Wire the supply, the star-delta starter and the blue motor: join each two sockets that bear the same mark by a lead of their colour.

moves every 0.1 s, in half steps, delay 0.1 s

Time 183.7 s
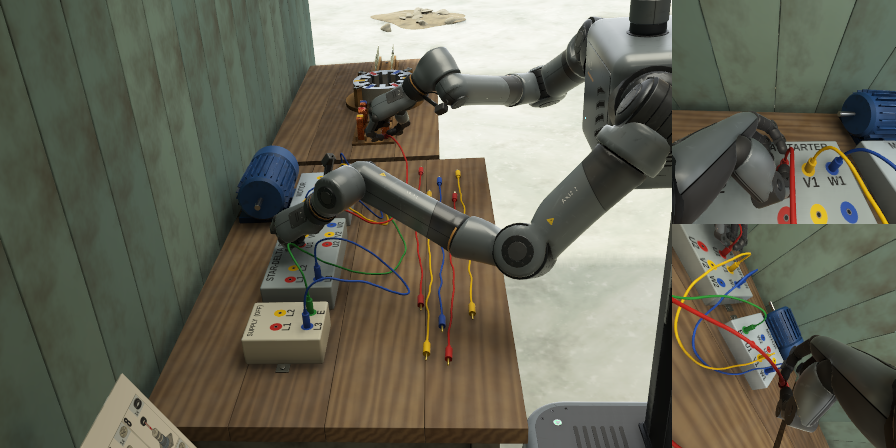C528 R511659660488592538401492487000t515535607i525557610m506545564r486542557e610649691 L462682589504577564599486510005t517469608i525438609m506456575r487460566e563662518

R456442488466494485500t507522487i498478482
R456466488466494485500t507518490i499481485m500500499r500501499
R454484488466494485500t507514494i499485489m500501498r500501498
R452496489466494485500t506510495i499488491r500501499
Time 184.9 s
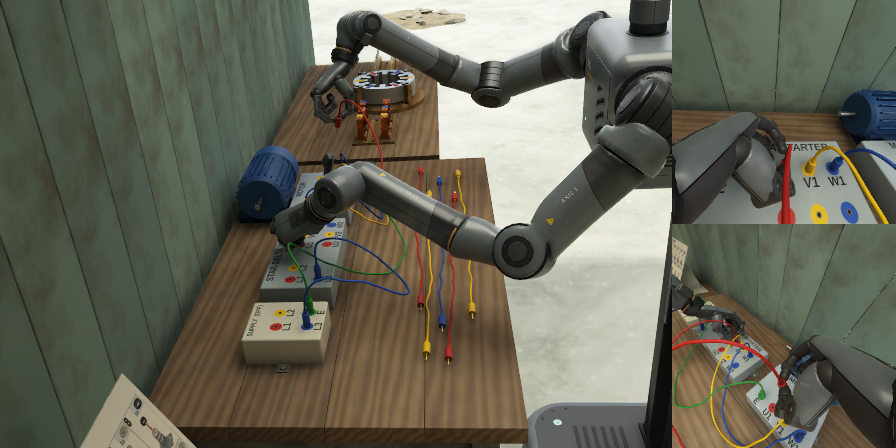C528 R485647651522590463405511471000t516534608i525556610m506545563r486544556e577641676 L462682589504577564599486510005t517469608i525438609m506456575r487460566e563662518

R487580499473496488500
R494592501479496490500t504515493i499485489r500499500
R498592500486498495500t505517491i499483487
R500582498493500497500t505520489i499481485
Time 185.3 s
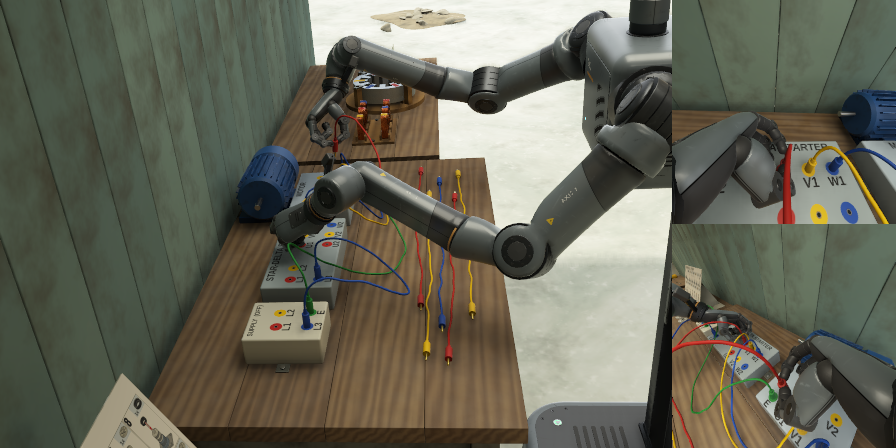C528 R482663650532578446408513464000t516534608i525556610m506545563r486543556e575643672 L462682589504577564599486510005t517469608i525438609m506456575r487460566e563662518

R500562500t505522488i498479483
R500540500t506524486i498477481
R502522500t506521488i498479483
R502508500t507516492i499483487m500501499r500501499
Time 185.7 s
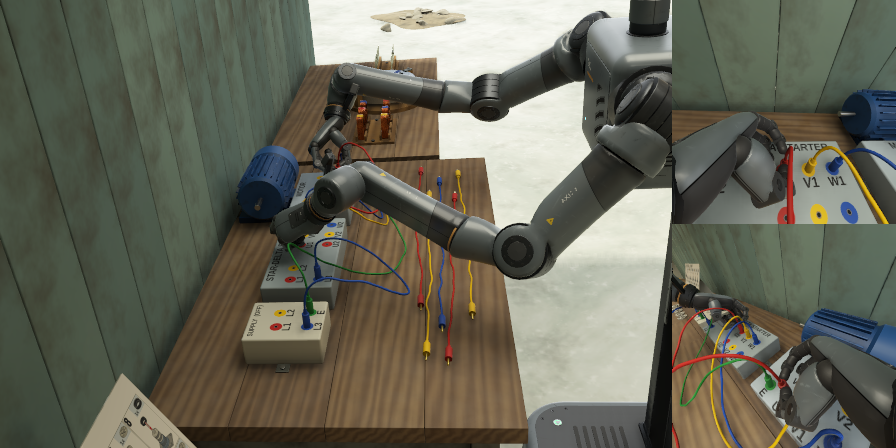C528 R482677650533576444408514464000t515535607i525556610m506545563r486543556e575646669 L462682589504577564599486510005t517469608i525438609m506456575r487460566e563662518

R500502500t504513494i499486491
Rt504512494i499487492
hold
hold
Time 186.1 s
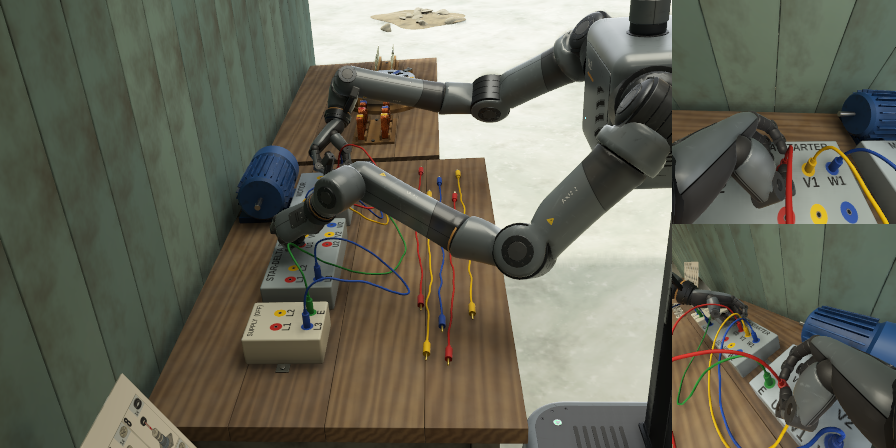C528 R482678650533576444408513464000t515535607i525557610m506546562r486544555e575647669 L462682589504577564599486510005t517469608i525438609m506456575r487460566e563662518

Rm500499501r500500501
hold
hold
hold
